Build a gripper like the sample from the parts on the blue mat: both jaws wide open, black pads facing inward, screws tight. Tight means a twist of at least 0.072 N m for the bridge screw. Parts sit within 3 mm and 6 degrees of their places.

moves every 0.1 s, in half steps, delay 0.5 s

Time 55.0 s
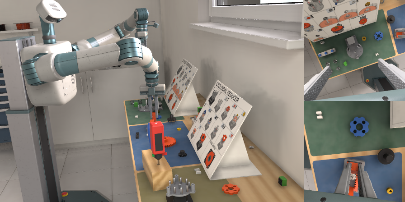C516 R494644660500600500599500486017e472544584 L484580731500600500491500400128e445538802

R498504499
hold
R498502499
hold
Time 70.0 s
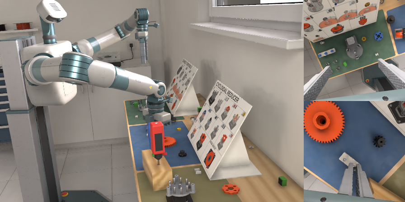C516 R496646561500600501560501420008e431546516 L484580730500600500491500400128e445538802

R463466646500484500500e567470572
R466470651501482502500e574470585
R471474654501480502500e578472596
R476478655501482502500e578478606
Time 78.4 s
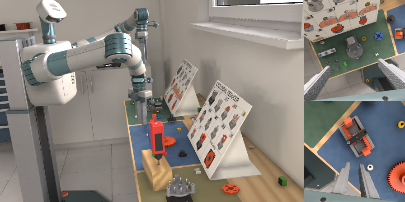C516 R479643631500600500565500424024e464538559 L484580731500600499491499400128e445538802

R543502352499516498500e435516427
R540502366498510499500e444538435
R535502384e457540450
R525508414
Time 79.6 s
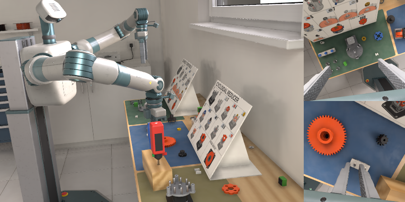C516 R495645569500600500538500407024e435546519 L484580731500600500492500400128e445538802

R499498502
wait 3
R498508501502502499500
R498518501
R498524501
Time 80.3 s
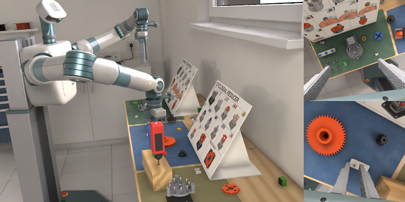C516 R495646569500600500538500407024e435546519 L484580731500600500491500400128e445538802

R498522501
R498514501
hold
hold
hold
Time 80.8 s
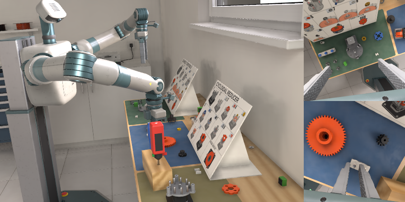C516 R495647570500600500537500407024e435547519 L484580731500600500491500400128e445538802

R498498499500500500476
hold
hold
hold
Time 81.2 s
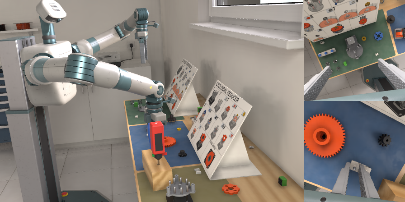C516 R495650570500600500537500407024e435549519 L484580731500600500491500400128e445538802

R498496501
R498486501
R498474501
R498460501
R499448502
R506448513
R516468527500498500500e526482526
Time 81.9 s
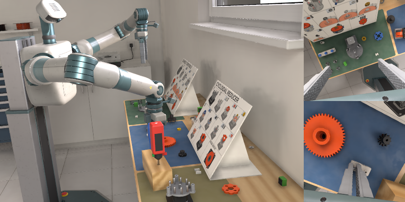C516 R495650570500600500537500407009e435549519 L484580731500600500491500400128e445538802

R532476553501496502500
R539480578500492500500
R541482605500490500500
R540484624499488498500e580490589
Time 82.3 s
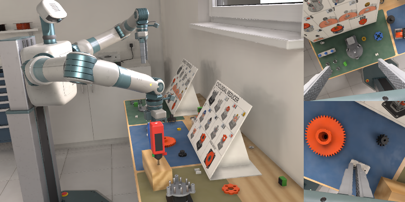C516 R495647570500600501537501407008e434547518 L485580730500600500491500400128e445538802

R537486635499488498500e581488600
R532490639500488500500e578496605
R519494640500486500500e569500603
R507498641502486499500e563504603
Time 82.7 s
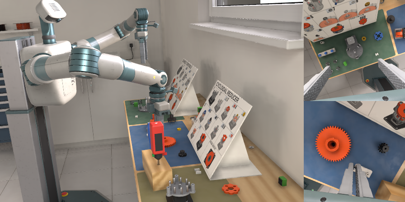C516 R499641575500600501538501408008e440543524 L484580730500600500491500400128e445538802

R490502640501484498500e553502599
R480502639502484499500e547502599
R472504633502484499500
R469506625500486500500
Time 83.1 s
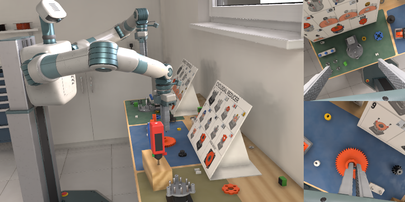C516 R507638600500600500545500411008e454541540 L484580731500600500491500400128e445538802

R465510602500488500500
R464514577502492499500
R469520544502494499500
R479524521
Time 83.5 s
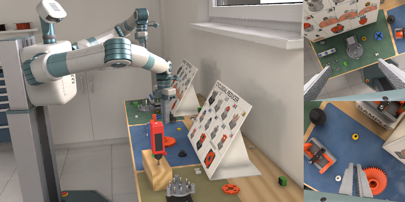C516 R507639625500600500554500416008e464541558 L484580731500600500491500400128e445538802

R489518505
hold
R498502499
hold
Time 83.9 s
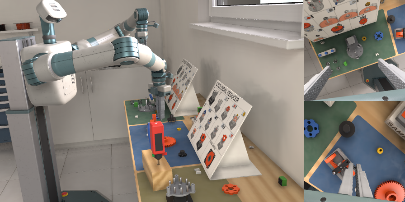C516 R502640645500600499560500420008e470542573 L484580731500600499491499400128e445538802

hold
hold
hold
hold
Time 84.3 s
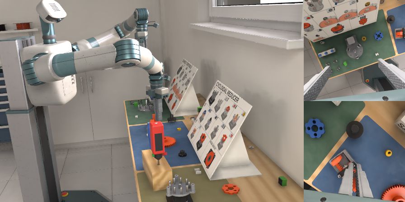C516 R499644648500600500561500421008e470545574 L484580731500600500491500400128e445538802

R499498496
hold
hold
R498498499
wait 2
R498502499
R498506501
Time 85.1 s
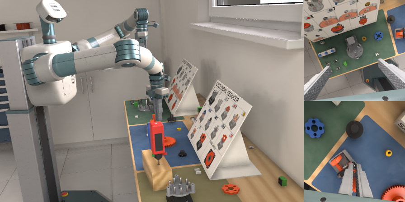C516 R499644648500600500561500421008e470545574 L484580731500600500491500400128e445538802

R496508501
R498508501
R498508499
R498508499
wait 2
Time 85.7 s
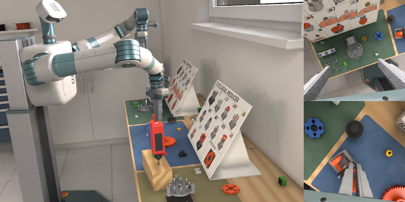C516 R499645648500600500561500421008e470545574 L484580731500600500491500400128e445538802

hold
R498500499e501500504
R498504499e501500504
R498506499
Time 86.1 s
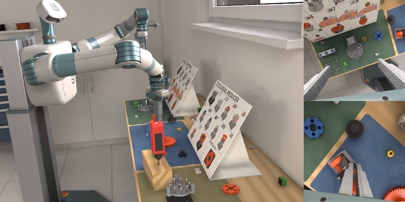C516 R499647648500600500561500421008e471546575 L484580731500600500491500400128e445538802

R499508496
hold
hold
R497502497500500500540
R498502499500500500540
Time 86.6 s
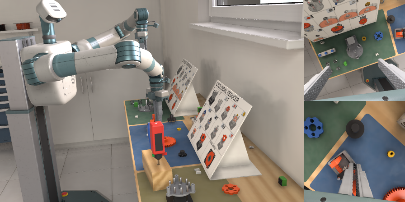C516 R499647648500600500561500421008e471546575 L484580731500600500491500400128e445538802

R498500499500500500531
hold
R498494499
R499484496
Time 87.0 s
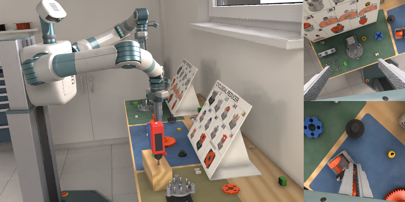C516 R499648648500600500561500421008e471547575 L484580731500600500492500400128e445538802

R498470492
R496446478
R493428462500502500500
R488414431500504500500e469448434
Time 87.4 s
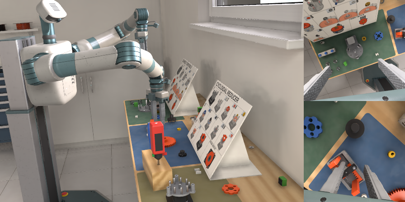C516 R499648648500600500561500421051e471547575 L484580731500600500491500400128e445538802

R480414402500506500500e453442408
R472430375500508500500e440452386
R466452360500508500500e434472378
R463472350501510502500e426490373
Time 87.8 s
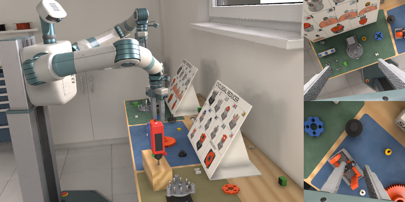C516 R499642646500600500561500421051e470544573 L484580731500600499491499400128e445538802

R461480349501510502500e418498376
R460484347499512502500e412502382
R460484347498510501500e405504388
R460484347498510501500e399510394
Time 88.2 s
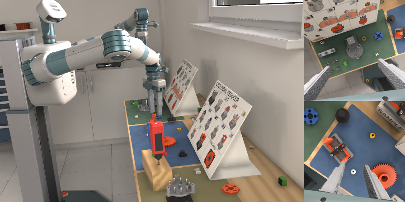C516 R496629629500600500558500418051e462534558 L484580731500600499491499400128e445538802

R461484349498510501500e394514399
R461484349498512501500e391518409
R461484349498512501500e389522417
R460484347498512501500e387526426
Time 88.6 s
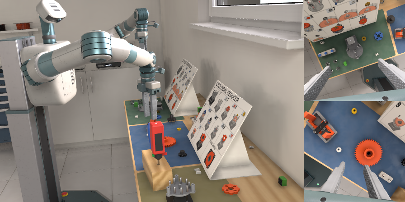C516 R489625602500600501553500415051e447533535 L484580731500600499491499400128e445538802

R461484349498512501500e390528436
R463482348498510501500
R465482348499512502500
R479480348499514502500
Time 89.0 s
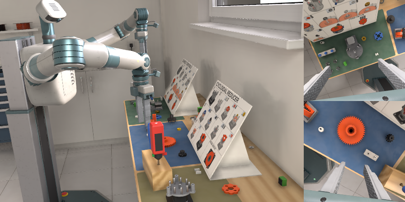C516 R482622575501600501547500412051e428535516 L484580731500600499491499400128e445538802

R496474349498518501500e442520479
R523470356498522501500e479504493
R543472367498526501500e509492504
R554486391496522501500e534490511
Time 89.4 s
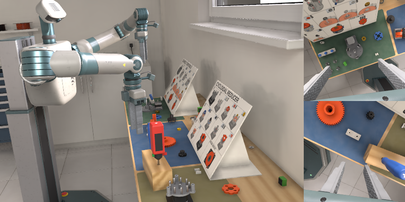C516 R475620548500600501541500409051e406540503 L484579730500600500491500400128e445538802

R553508416496516499500e541494513
R539524449e534500511
R524530474e529504508
R510520491
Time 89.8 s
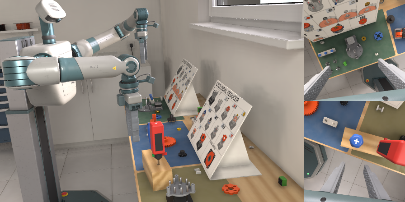C516 R476616522500600502530502405051e394545498 L484579730500600500492500400128e445539802

hold
hold
hold
hold
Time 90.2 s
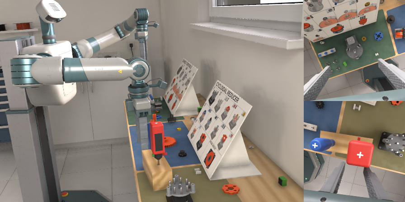C516 R484618507499600501521501402051e399544500 L484580730500600500491500400128e445538802

hold
R499496504
R500496506
hold
hold
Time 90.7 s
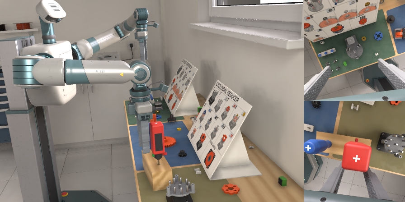C516 R485620507500600500521500402051e400545500 L484580730500600500491500400128e445538802

hold
R501498502500500500516
R506500505500502500500
R514504506
R524510510
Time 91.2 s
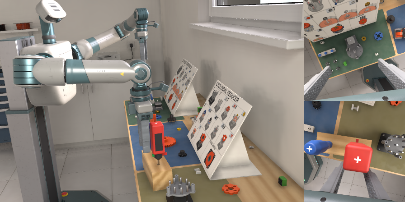C516 R485620507500600500521500402051e400545500 L484580730500600500491500400128e445538802

R534518511
R543526513
R543526511
R534522509
R521512507
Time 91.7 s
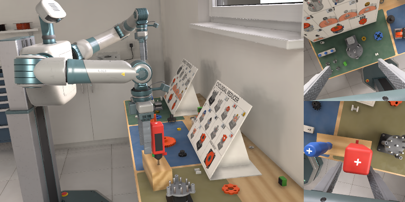C516 R486620508500600500521500402067e401544501 L484579730500600500491500400128e445538802

hold
hold
hold
hold
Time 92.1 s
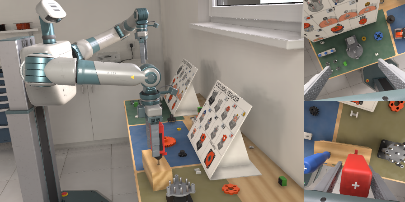C516 R492624509499600500521500402067e409545503 L484580730500600500491500400128e445538802

R500498500500500500460 L495514489499506498460
R500494500500500500460 L493532475499514496460
R498474501500500500462 L489556449498524492461
R498448501e499478504 L490572428495534491500
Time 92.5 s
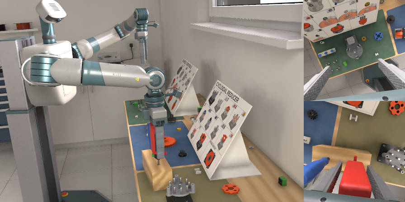C516 R496626510500600500520500402067e412545505 L484580730500600500491500400128e445538802

R498416501e500466506 L486588408494544487500
R498400501e500460508 L485598398494550485500
R501404502e505464511 L487604389491556484500
R506420505 L494604385489560484500
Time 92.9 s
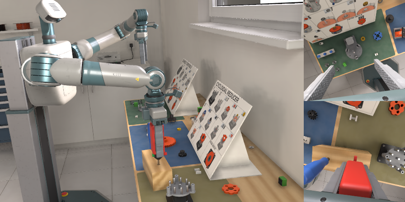C516 R496626510500600500521500402042e412545505 L484582729501600499488500401092e446539801

R527442513 L504606384485566485500
R548458528500498500500 L512604384482572487500e547574453
R561466560500494500500 L522604388477578486500e536580460
R561466591500490500500 L531600389475582486500
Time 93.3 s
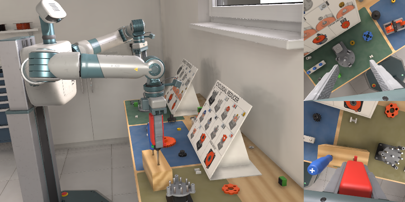C516 R496615510500600500520500402042e411541505 L482597714507600496465499406083e453544797

R548466624499486498500e564472548 L534596394473584487500
R533466643499484498500e553468545 L538590400473584487500
R513474652499486498500e545470541 L536582408473578487500
R497482655502488499500e540476538 L533572418476570488500
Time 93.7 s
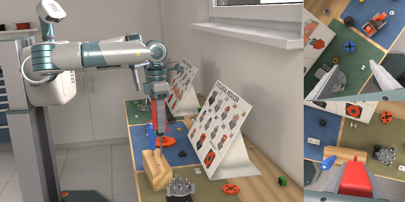C516 R500604512500600501521501402042e415536508 L482616693512598485431497427083e463555787

R480494656502492499500e532480532 L527558436481556491500
R467504653502494499500e530482531 L520542453486540494500
R456510652e530482533 L512522476492522494500
R450512652502498501500e536484538 L504508491
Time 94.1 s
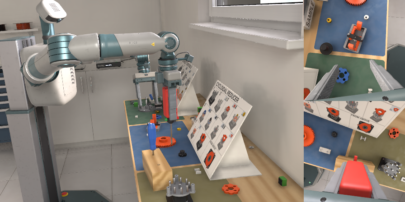C516 R510599530500600500528500404042e425531516 L488633674505594466404495471083e468570780

R450512652502498501500e542482546
R450514652e546482551
R451516649501498502500e551482560 L499498502500500500500
R451514649502498499500e553480568
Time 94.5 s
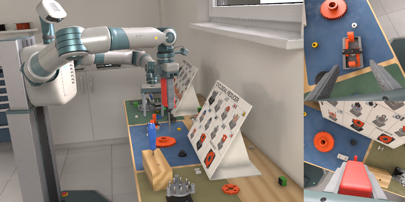C516 R508598558501600500534499406042e430526521 L493645661495589455400498509083e471580773

R451514649502496499500e558482577
R449514650e558482585
R449514650e561486595
R451516649502498501500e559486604
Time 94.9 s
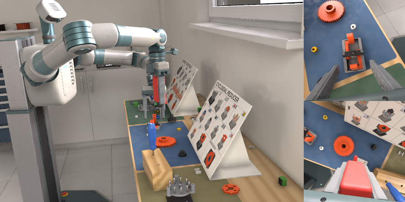C516 R501600581500600500535500406042e436522529 L493646659495588454401500512083e472581772

R459522647
R469530640
R487536620502498499500
R502540593
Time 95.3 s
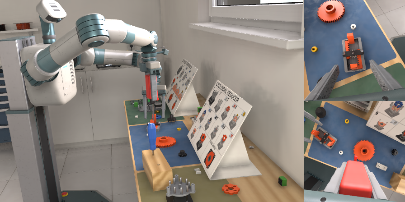C516 R493604607501600500536499407042e446518542 L494646660494588454401500513083e472581772

R508540558e531526558
R509536531e521522536
R503522510
hold
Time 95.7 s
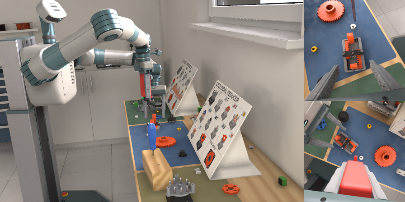C516 R485608637500600500538500407042e456516561 L494646660494588454401500513083e472581772

hold
hold
hold
hold
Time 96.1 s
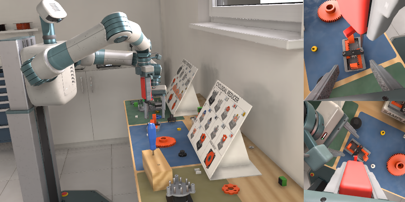C516 R486616650500600500538500408042e462520573 L494646660494588454401500513083e472581772

L499500498
R497496497 L499498496
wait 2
L498498499
hold
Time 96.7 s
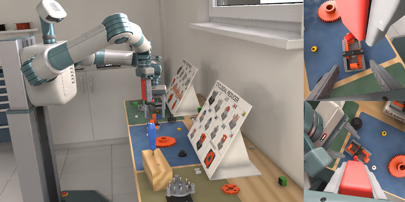C516 R486617650500600500538500408042e463520573 L494646660494588454401500512083e472581772

hold
L497508497
L496518495
L496524493500502500500
L497524490
L497522488
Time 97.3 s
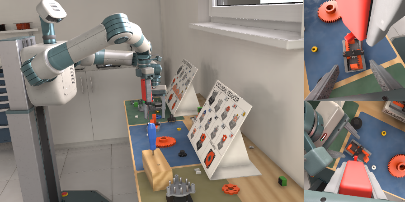C516 R486617650500600500538500408042e463520573 L494646659494588454401500512083e472581772

L495522489
L496514493
hold
hold
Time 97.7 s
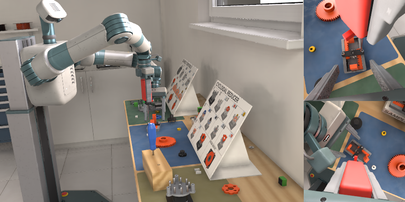C516 R486617650500600500538500408042e463520573 L493648659494588454401500513083e472582771

hold
L498498499500500500471
hold
hold
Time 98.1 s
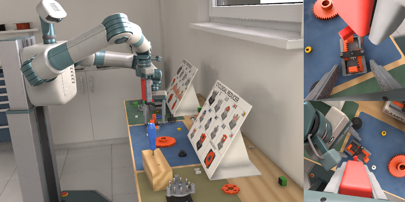C516 R486617650500600500538500408042e463520573 L493653657494588454401500513083e472585769

hold
hold
hold
R496502499500498500500
R495508497
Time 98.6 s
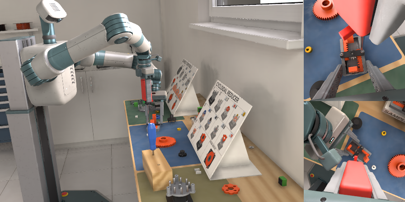C516 R486617650500600500538500408042e463520573 L493653657494588454401500513063e472585769

R493512498
R496510499
R496508499
R498508499
R498510499
R498510499
hold
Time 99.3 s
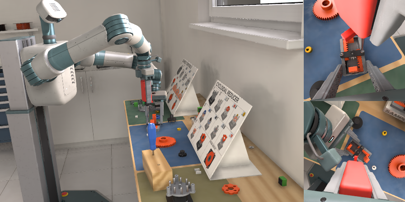C516 R486619650500600500539500408042e463521573 L493653657494588454401500513063e472585769

hold
hold
hold
hold
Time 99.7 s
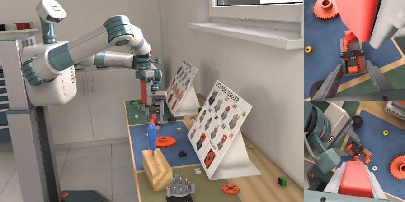C516 R486621650500600500539500408042e464522573 L493653657494588454401500513063e472585769

R498508499
hold
R498508499
hold
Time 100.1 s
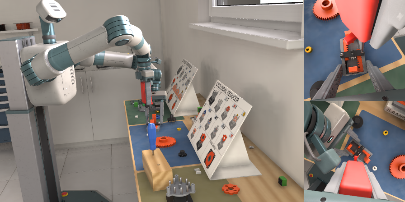C516 R486621650500600500539500408042e464523573 L493653657494588454401500513063e472585769

hold
hold
R498508499
hold
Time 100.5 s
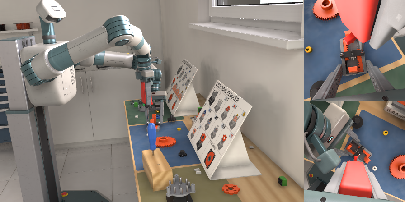C516 R486621650500600500539500408042e464523574 L493653657494588454401500513063e472585769

R498508499
hold
hold
hold
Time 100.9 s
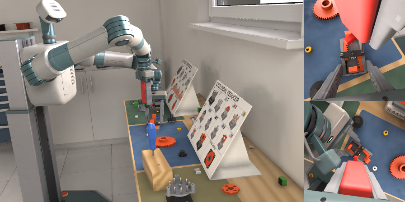C516 R486621650500600500539500408042e464523573 L493653657494588454401500513063e472585769

hold
R498508499
hold
R498508499
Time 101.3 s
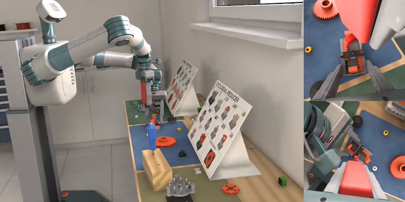C516 R486621650500600500539500408042e464523574 L493653657494588454401500513063e472585769

hold
hold
hold
hold
